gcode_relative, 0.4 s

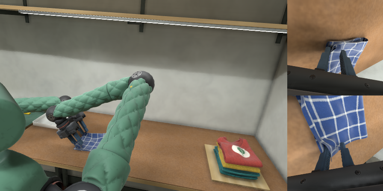R 615 16 32, 4 -56 -83, -6 -83 55, 24. L 738 35 35, -9 -57 -81, -2 -82 58, 24. Base. Camera -257 -395 680, 93 7 -35, 11 -99 7

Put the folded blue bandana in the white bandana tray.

T1 G91 G1 X0.6 Y20.0 Z-0.5 A6.1 B-0.2 C0.0 S24.1
T2 G91 G1 X-0.2 Y13.0 Z0.5 A5.9 B-0.4 C-0.5 S24.2
